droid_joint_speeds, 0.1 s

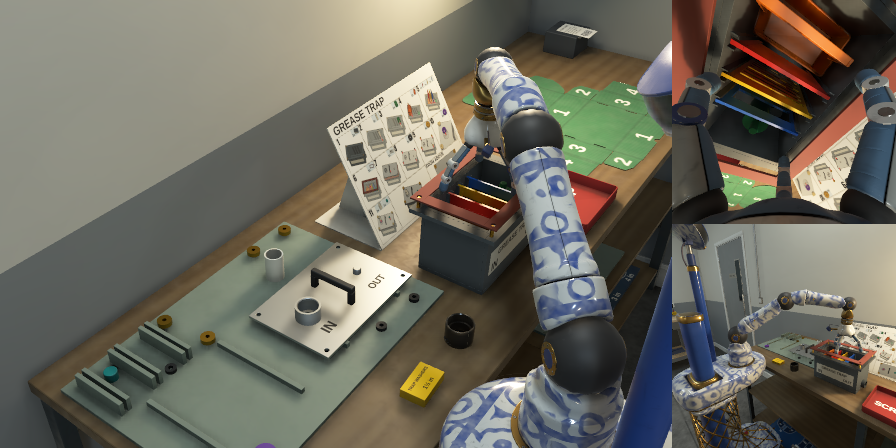R joints 42 51 -14 50 12 81 -54, 461 -450 186, -1 2 -100, 100 0 -1, 142, tips 0 -81 145, 76 44 143, -76 44 143. Torso joints 577. Base. Camera -133 813 1057, 50 -64 -59, -79 -61 -1

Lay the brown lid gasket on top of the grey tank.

[0.00, 0.02, 0.00, 0.04, 0.00, -0.05, -0.01, 0.00, 0.000, 0.000, 0.000, 0.000, 0.000, 0.000, 0.000, 0.000, 0.000, 0.000, 0.000, 0.000, 0.00]
